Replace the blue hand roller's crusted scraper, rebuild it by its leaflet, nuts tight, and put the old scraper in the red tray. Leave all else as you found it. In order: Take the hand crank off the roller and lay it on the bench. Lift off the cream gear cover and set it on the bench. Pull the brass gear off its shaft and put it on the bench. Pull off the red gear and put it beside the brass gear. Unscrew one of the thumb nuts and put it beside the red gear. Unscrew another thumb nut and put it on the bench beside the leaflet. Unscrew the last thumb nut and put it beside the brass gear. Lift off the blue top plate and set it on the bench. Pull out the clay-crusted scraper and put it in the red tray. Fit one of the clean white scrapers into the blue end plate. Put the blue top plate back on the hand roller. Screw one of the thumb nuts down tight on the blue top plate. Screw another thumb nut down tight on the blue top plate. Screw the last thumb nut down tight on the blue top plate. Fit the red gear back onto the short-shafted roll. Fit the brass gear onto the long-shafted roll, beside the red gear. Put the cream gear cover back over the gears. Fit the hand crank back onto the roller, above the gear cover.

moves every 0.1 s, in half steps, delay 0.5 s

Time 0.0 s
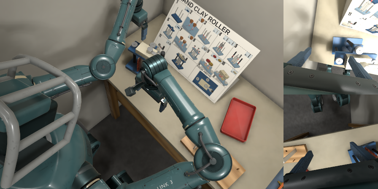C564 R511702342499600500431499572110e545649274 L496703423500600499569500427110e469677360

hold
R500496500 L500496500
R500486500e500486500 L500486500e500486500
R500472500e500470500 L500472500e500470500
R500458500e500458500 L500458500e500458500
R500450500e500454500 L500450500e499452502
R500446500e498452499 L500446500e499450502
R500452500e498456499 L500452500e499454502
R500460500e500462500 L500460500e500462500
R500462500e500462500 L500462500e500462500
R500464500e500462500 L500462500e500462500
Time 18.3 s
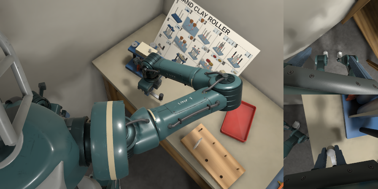C564 R513739366500600500559500581024e558645320 L411745342502599517599500486110e365716278

hold
R500502500500500500517
hold
hold
hold
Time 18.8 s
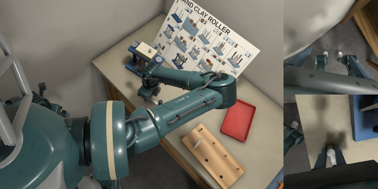C564 R513747365500600500559500581024e557647322 L411745341502599517599500486110e365716278

R500496500
R500474500
R500444500
R500416500
R500396500
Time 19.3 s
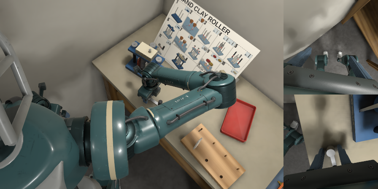C564 R513747365500600500559500581041e556647322 L411745342502599517599500486110e365716278

R500388506
R500388513500500500526
R498394529e500474500 Le499500502
R496402545
R496424558
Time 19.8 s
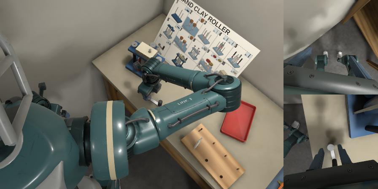C564 R513734365500600500559500581041e560642315 L411745342502599517599500486110e365716278

R495448562
R494458575
R494462587
R493476597
R493492595e453488570
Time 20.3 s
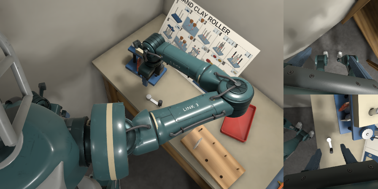C564 R512706372500600501559500581066e560636316 L411745341502599517599500486110e365716278

R495512573e458490557
R496522545e473498535
R499518521e488506515
hold
hold
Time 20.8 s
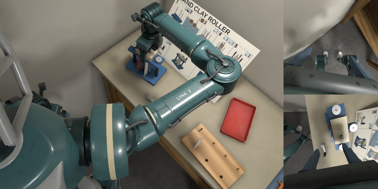C564 R510697393500600500559500581067e550633332 L411745342502599517599500486110e365716278

hold
R500516500
R500534500
R501540498
R501534498
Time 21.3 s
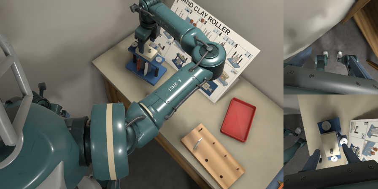C564 R509700402500600500559500581067e546633337 L411745342502599517599500486110e365717278

R500520500500502500500
hold
R500500500500500500500
R500500500500500500496
hold
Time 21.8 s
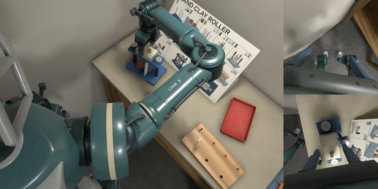C564 R510706402500600500559500581067e546635337 L411745342502599517599500486110e365717278

R500500500500500500496
hold
R500500500500500500496
hold
R500500500500500500496
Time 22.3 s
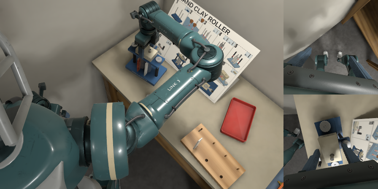C564 R510708402500600500560500580063e546636338 L411745342502599517599500486110e365717278

hold
R500500500500500500496
hold
R500500500500500500496
hold
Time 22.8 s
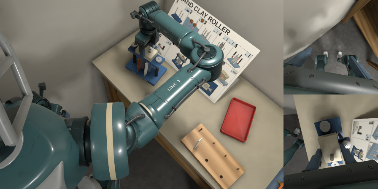C564 R510708402500600500560500580051e546636338 L411745342502599517599500486110e365717278

hold
R500492500
R500484500
R500476500
R500476500
R500472500
R500462500
R500458500
R500462500
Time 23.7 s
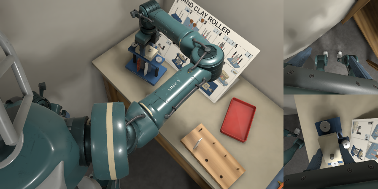C564 R510705402500600500560500580050e546635337 L411745341502599517599500486110e365717278

R500478500
hold
hold
R500500500
R501496498
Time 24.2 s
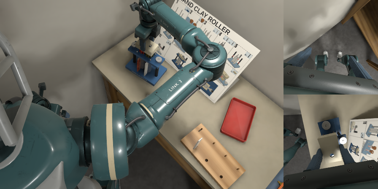C564 R510696402500600500560500580050e547632336 L411745342502599517599500486110e365717278

R503482491
R509470476
R522476446
R533494420
R540518406
R539536403
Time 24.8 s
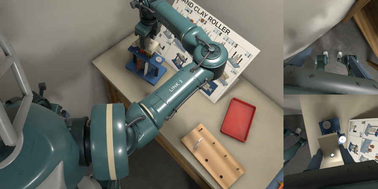C564 R510694401500600500560500580050e547631336 L411745342502599517599500486110e365717278

R538552407
R536560411
R536564411
R536564411
R536564413
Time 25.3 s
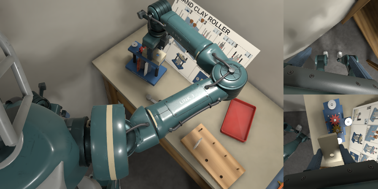C564 R517693384500600501560499580050e557633322 L411745342502599517599500486110e365717278

R536564413
R534566417e500514413
R532568424e497512425
R522568446
R512570466499498502500
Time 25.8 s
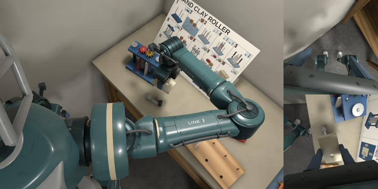C564 R529711358500600500560500580050e565641294 L411745342502599517599500486110e365717278

R507570486
R504566495500500500500
R500550500
R500532500
R500518500
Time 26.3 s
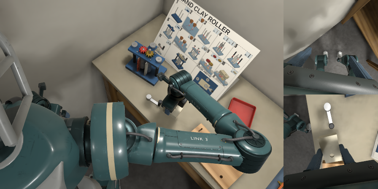C564 R536727342500600500560500580050e566643280 L411745341502599517599500486110e365716278

R500514500
R500514500
R500512500
R500508500
hold
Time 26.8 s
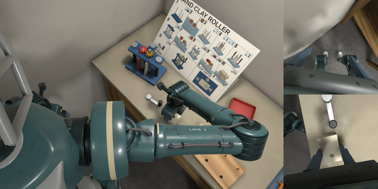C564 R536740341500600500559500581050e566642286 L411745342502599517599500486110e365716278

hold
R500500500
hold
hold
hold
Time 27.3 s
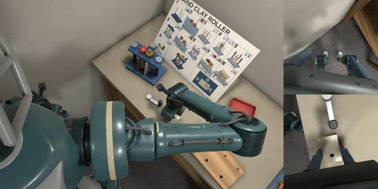C564 R536743341500600500559500581050e566642289 L411745342502599517599500486110e365716278

R500500500500500500516
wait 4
R499482502
R497458508
R491434526
R482424549500500500496
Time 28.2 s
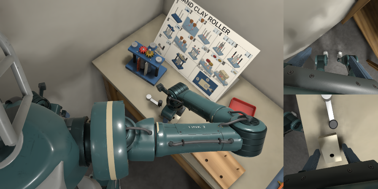C564 R536743341500600500559500581066e566642289 L411745342502599517599500486110e365716278

R476424568
R472430579500500500496
R470432583500500500496
R468434584500500500496
R468434584500500500496
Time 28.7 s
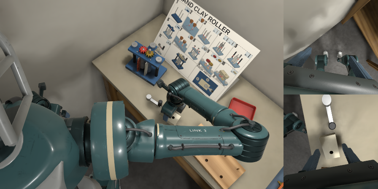C564 R535733345500600500559500580066e566642287 L411745341502599517599500486110e365716278

R470434585500500500496
R469438587500500500496
R466446590501500498496
R464458593501500498496
R464472595500500500497
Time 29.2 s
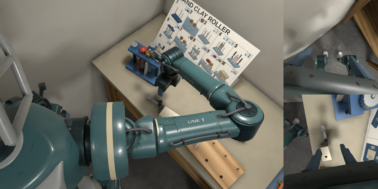C564 R528716363500600500559500581055e565640300 L411745342502599517599500486110e365716278

R471488581
R479500558e464488553
R488504532e479490529
Re491496512
hold
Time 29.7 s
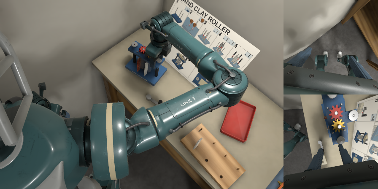C564 R518701386500600500559500580046e557636322 L411745342502599517599500486110e365716278

hold
R502512501
R502526501
R500536500
R500538500
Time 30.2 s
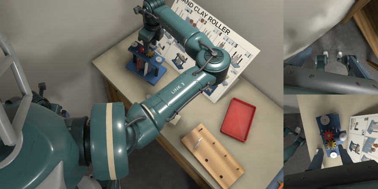C564 R513700399500600499559501580044e549634334 L411745342502599517599500486110e365716278

R500532500
R500526500
R500516500
hold
hold
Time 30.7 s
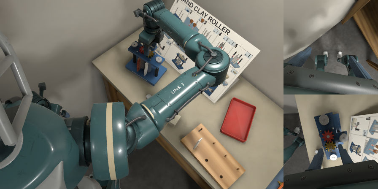C564 R513705399500600500559500580044e549636334 L411745342502599517599500486110e365716278

R500500500501500498496
hold
R500500500500500500496
hold
R500500500500500500496
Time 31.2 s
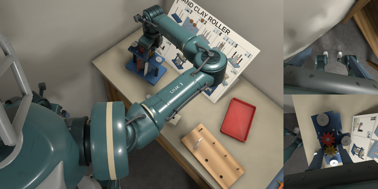C564 R513710399500600500559500580044e549638335 L411745342502599517599500486110e365716278

hold
R500500500500500500496
hold
hold
R500492500
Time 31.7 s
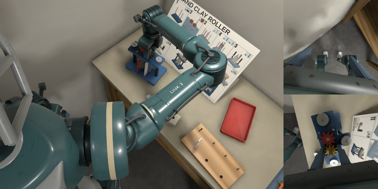C564 R513710399500600500559500580037e548638335 L411745342502599517599500486110e365716278

R500486500
R500480500
R500478500
R500474500
R500466500
R500462500
R500466500
R500480500
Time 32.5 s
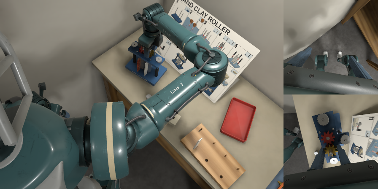C564 R513707399500600500559500580037e549637334 L411745342502599517599500486110e365716278

hold
R500498500
hold
R498496499
R497482497
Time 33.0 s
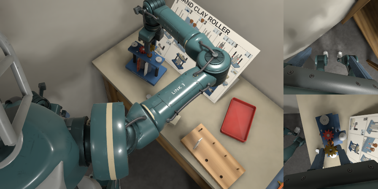C564 R513699399500600500559500580037e549635334 L411745342502599517599500486110e365716278

R493468491
R483478477
R474504461
R465538449
R460564445
R461584448
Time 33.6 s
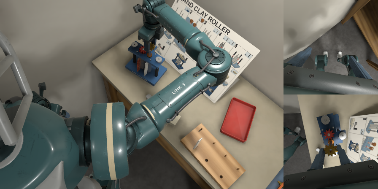C564 R512695399500600500559500580037e550633333 L411745342502599517599500486110e365716278

R468592454e500522500
R473598463e497522508
R477600470
R482604474
R485602477500500500505
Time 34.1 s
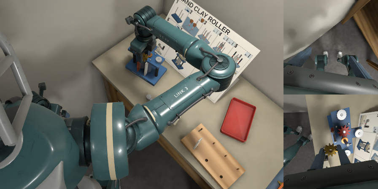C564 R504706386501600500559499580037e552637330 L411745341502599517599500486110e365716278

R489590483
R493572489502500501500
R496552494
R498534499
R499520502
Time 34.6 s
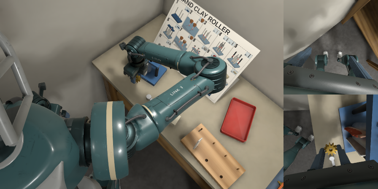C564 R498733378501600500559500581037e549645333 L411745342502599517599500486110e365717279

R500514500
hold
hold
hold
R500500500
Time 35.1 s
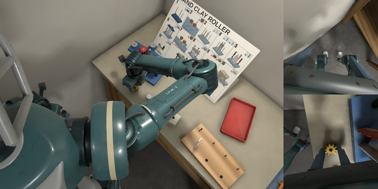C564 R497745377500600500559500581037e547650336 L411745342502599517599500486110e365717279

hold
hold
hold
R499502502500500500515
R499502502500500500508
hold
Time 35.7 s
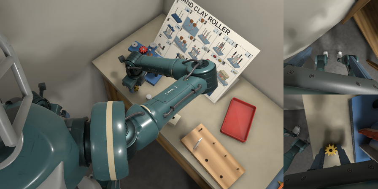C564 R497746377500600501559499581037e547651336 L411745341502599517599500486110e365717278

hold
R501490498
R503470499
R503444503500498500500
R505416510500496500500
R507398517500494500500
R508390524500492500500
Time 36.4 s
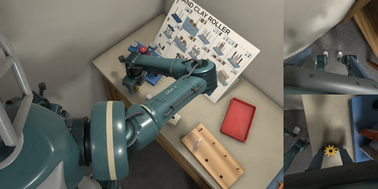C564 R497746377500600501559499581045e547651336 L411745342502599517599500486110e365717279

R509392529498490499500e506458494 Le501500498
R511392534498488499500
R514400539498488499500
R517418547500486500500
R518444555500482500500
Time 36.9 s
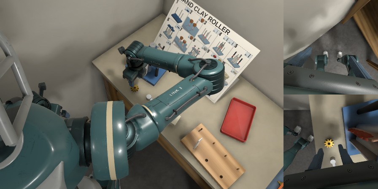C564 R498729379500600501557499582045e550645332 L411745342502599517599500486110e365717279

R523472566500478500500
R523494566500478500500
R521504559500482500500
R514504543500486500500
R509502522
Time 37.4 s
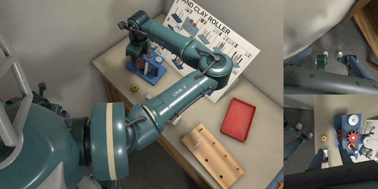C564 R501703388500600501548500588045e551636332 L411745341502599517599500486110e365717278

hold
hold
hold
R497514501
R497528501
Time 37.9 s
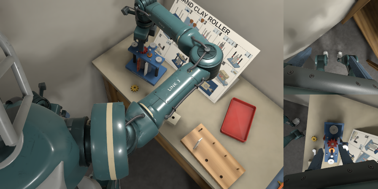C564 R506700403500600500532500595045e545635339 L411745342502599517599500486110e365717278

R500536500
R500536500
R500534500e497506503
R500528500e497502503
R500514500
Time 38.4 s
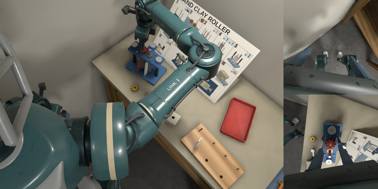C564 R506701404500600500532500595045e544636339 L411745342502599517599500486110e365717278

hold
R500500500
R500500500500500500496
hold
R500500500500498500496
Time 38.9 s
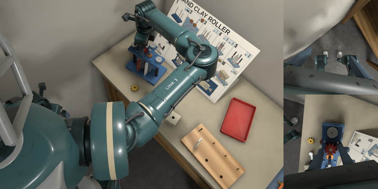C564 R506709404500600500532500595045e544638340 L411745342502599517599500486110e365717278

R500500500500498500496
R500500500500500500500
R500500500500500500496
hold
R500500500500500500496
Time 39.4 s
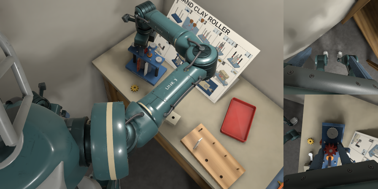C564 R506710404500600500531500595040e544638340 L411745342502599517599500486110e365717278

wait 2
R500492500
R500484500
R499474502
R498468499
R500482500
hold
R500500500
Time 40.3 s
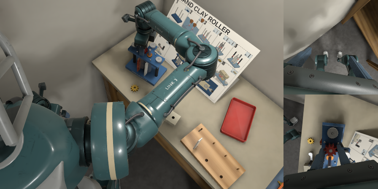C564 R506709404500600500531500595036e544638340 L411745342502599517599500486110e365717278

hold
R498496499
R499476497500498500500
R495458496500494500500
R486466491500486500500
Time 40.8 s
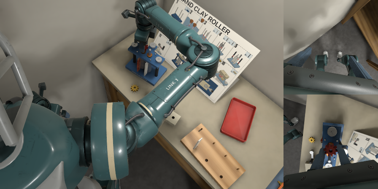C564 R506705404500600500531500595036e544637340 L411745342502599517599500486110e365717278

R474488482500474500500
R460518471498458499500
R447540464500448500500
R443556463500446500505
R450564467500452500500
R459582472500458500500e486524514
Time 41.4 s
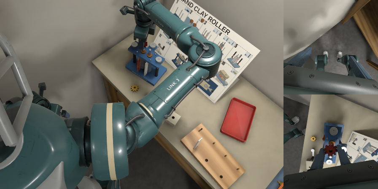C564 R504699403500600501524500597036e545635339 L411745341502599517599500486110e365717278

R468600478500464500500e484534515
R473608482500470500500e478538520
R476608485500474500500
R481596489499480502500
R484584490499484502500
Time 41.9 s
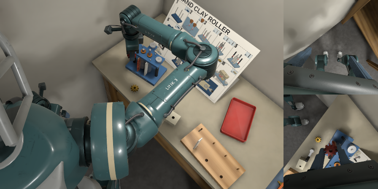C564 R492709395500600500484500599036e543638341 L411745341502599517599500486110e365717278

R493560495
R499538497
R500522500
R500516500
hold
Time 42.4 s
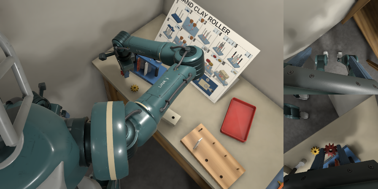C564 R485738390500600500458500591036e536650346 L411745342502599517599500486110e365717278

R500502500
hold
hold
R500502500
R500506500
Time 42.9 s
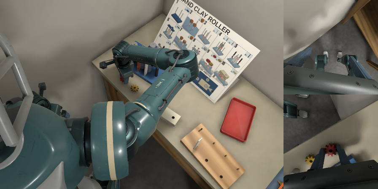C564 R484746389500600500455500590036e535654347 L411745342502599517599500486110e365717278

R500510500
R500500500
hold
hold
hold
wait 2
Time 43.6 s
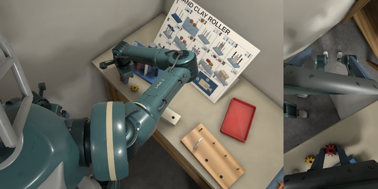C564 R484747389500600500455500590036e535654347 L411745341502599517599500486110e365717278

R500500500500500500514
R500500500500500500508
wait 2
R502492501
R502470501500504500500
R501444503500514500500
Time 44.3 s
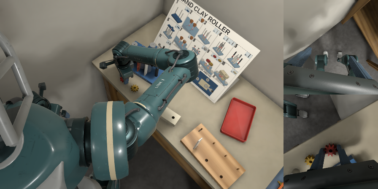C564 R484747389500600500455500590045e535654347 L411745342502599517599500486110e365717278

R502418507500538500500
R507402511500562500496
R509394516500582500500
R511400517500594500496
R510418519500598500496e508462496
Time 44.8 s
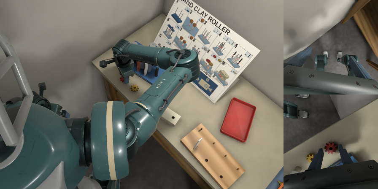C564 R485742389500600500457500591044e535653346 L411745342502599517599500486110e365717278

R510438519500598500496
R510456519498600499500
R510466519498600499500
R510474519500600500500
R510478519501598498500
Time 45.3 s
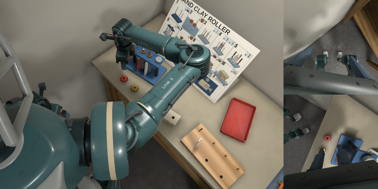C564 R487715393499600501530499595036e541641343 L411745341502599517599500486110e365717278

R510484519500598500500
R510486519500600500500e494486504
R510486519500600500500e494490506
R510488519501600498500e494490504
R510492519500600500500e494498506
